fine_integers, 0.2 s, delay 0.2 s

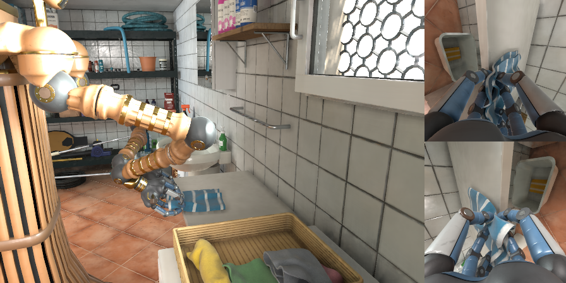R 476 -68 21, 80 -4 -60, -39 72 -57, 17, tips 0 -18 176, 18 0 175, 0 19 175, -20 0 176. L 484 70 28, 81 -4 -58, 45 69 57, 6, tips 0 12 179, 17 -2 181, 6 -14 182, -11 2 181. Base. Camera 253 -1242 611, 29 92 -25, 95 -30 -1
47639,-6754,2131,-8157,21027,-4567,1705,0,-1793,17635,1831,26,17486,40,1872,17488,-2001,30,17576,48358,7043,2754,9015,20351,4102,599,0,1165,17947,1690,-250,18118,570,-1395,18191,-1063,151,18088,0,0,0

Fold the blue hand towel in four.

47618,-6778,2252,-8154,21026,-4566,1225,0,-1570,17551,1560,34,17411,50,1664,17478,-1532,32,17407,48376,7035,2759,9014,20355,4100,0,0,372,17521,201,20,17364,43,235,17355,354,9,17335,-14,1,0
